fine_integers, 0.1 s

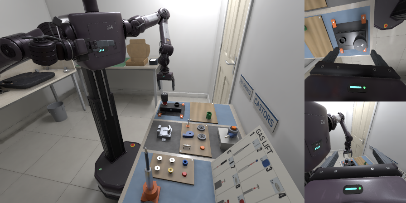R 310 -119 569, -2 100 -7, 97 4 23, 110. L 239 366 182, 7 5 -100, -95 -31 -8, 100. Base. Camera 894 -436 658, -62 61 -49, 72 69 -6
31014,-11933,56878,-11169,-14445,-13252,11000,23896,36643,18237,-24797,17984,-375,10041,0,0,0

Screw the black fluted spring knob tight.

31006,-11964,56876,-11169,-14452,-13257,11000,24782,37289,19821,-24304,17622,-591,10041,1,1,-1
